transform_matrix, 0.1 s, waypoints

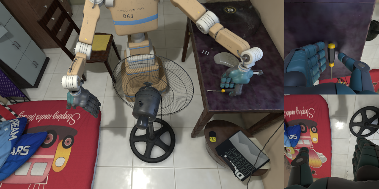R 662 -427 787, 4 -17 -98, 20 97 -16, 156, tips 0 -96 181, 43 93 184, 14 93 184, -14 93 184, -43 93 184. L 684 532 782, 11 -5 -99, 98 -17 11, 42, tips 0 35 180, 43 -33 184, 14 -33 184, -14 -33 184, -43 -33 184. Camera 1178 -23 1695, -52 -1 -86, 12 99 -9
right matrix: -0.979 0.198 0.042 0.662 0.189 0.967 -0.169 -0.427 -0.074 -0.158 -0.985 0.787; gripper: 0.156; thumb: 0.000 -0.096 0.181; index: 0.043 0.093 0.184; middle: 0.014 0.093 0.184; ring: -0.014 0.093 0.184; little: -0.043 0.093 0.184
left matrix: 0.174 0.979 0.106 0.684 0.984 -0.169 -0.052 0.532 -0.033 0.113 -0.993 0.782; gripper: 0.042; thumb: 0.000 0.035 0.180; index: 0.043 -0.033 0.184; middle: 0.014 -0.033 0.184; ring: -0.014 -0.033 0.184; little: -0.043 -0.033 0.184

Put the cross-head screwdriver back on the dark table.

right matrix: -0.979 0.199 0.042 0.662 0.190 0.968 -0.166 -0.426 -0.074 -0.155 -0.985 0.787
left matrix: 0.174 0.979 0.110 0.684 0.984 -0.168 -0.058 0.532 -0.039 0.118 -0.992 0.783; gripper: 0.043; thumb: 0.000 0.036 0.180; index: 0.043 -0.041 0.183; middle: 0.014 -0.032 0.184; ring: -0.014 -0.032 0.184; little: -0.043 -0.032 0.184
